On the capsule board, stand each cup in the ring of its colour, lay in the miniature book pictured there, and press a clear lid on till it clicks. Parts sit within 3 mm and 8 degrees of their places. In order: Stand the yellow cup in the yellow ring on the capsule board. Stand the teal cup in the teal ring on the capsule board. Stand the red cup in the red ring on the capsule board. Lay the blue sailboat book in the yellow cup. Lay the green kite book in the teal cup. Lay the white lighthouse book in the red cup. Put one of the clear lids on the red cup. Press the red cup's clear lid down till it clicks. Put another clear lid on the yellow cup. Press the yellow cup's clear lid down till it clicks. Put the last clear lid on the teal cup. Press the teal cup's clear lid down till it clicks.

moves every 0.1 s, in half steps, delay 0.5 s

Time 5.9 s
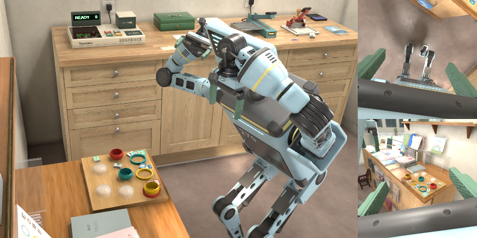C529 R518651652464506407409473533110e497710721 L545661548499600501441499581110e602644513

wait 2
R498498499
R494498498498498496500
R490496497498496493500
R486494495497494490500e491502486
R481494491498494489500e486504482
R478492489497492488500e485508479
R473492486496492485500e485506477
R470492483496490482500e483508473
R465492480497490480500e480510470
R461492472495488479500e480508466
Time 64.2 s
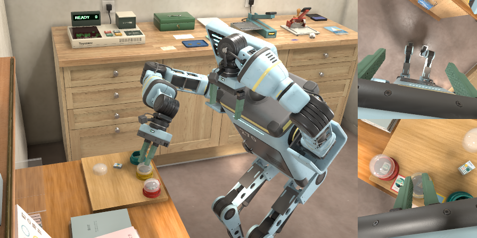C529 R478715547466579449418501557018e481678650 L545661548499600501441499581110e602644513

R492494501505502496500
R479468502506504495500
R443464503509510494500e509478491
R413480511510516493540
R397502512511518491540
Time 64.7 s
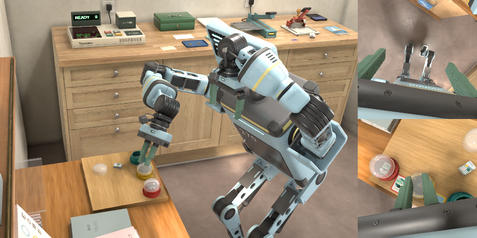C529 R478716547465579449418501557018e481679650 L545661548499600501441499581110e602644513

R396514510511516491537
R397524512510514493500
R406528513508514493500
R426528510505510496500
R448526507504506498500
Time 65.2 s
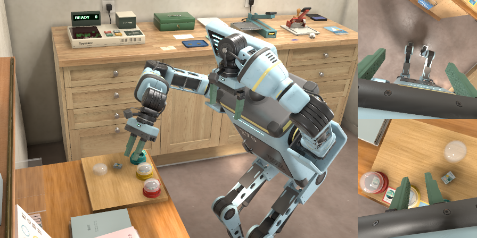C529 R464711549466584458423501564035e482676649 L545661548499600501441499581110e602644513

R473516503
R492506501500502500500
hold
hold
R501520498
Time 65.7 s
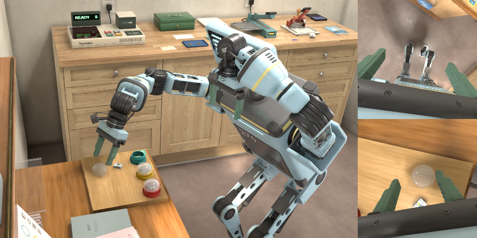C529 R439718552468589468431501572065e483682641 L545661548499600501441499581110e602644513

R502540497
R503544500
R502530501500500500497
R500518500
R500510500500500500497
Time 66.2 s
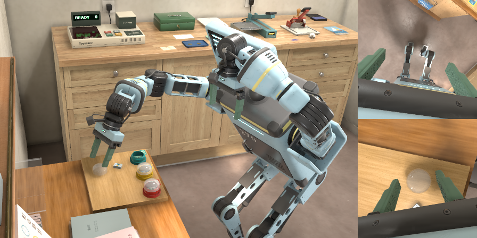C529 R438719552468589468432501573065e483682640 L545661548499600501441499581110e602644513

hold
R500502500500500500497
R500500500
R500500500500500500497
hold
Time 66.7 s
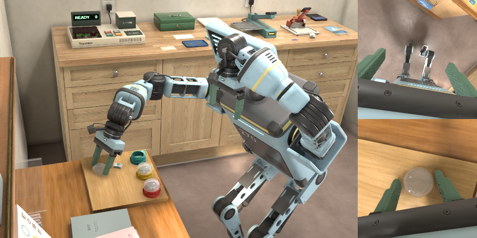C529 R438727552468589469432501573059e482686641 L545661548499600501441499581110e602644513

R500500500500500500497
hold
hold
hold
R500500500500500500497
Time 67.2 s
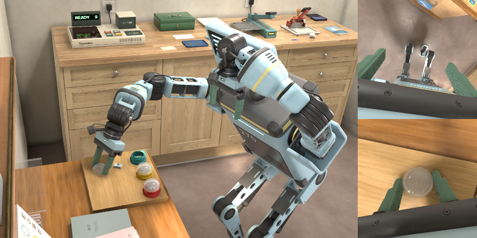C529 R438727552468589469432501573052e482686641 L545661548499600501441499581110e602644513

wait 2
R503478502
R512456507
R536448522500498500500
R563454536500494500500e493462557
R580468546500494500500e492468566
R585484550500494500500
R587498551
R585502550501496498500
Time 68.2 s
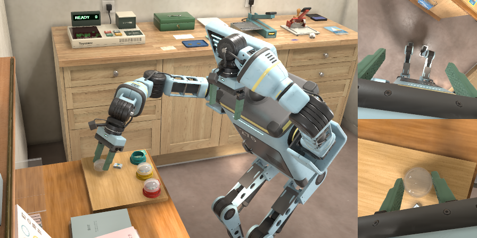C529 R442720554468589468431501573050e481683644 L545661547499600501441499581110e602644513

R572508540501496498500
R552510528
R527508514
hold
R500500500
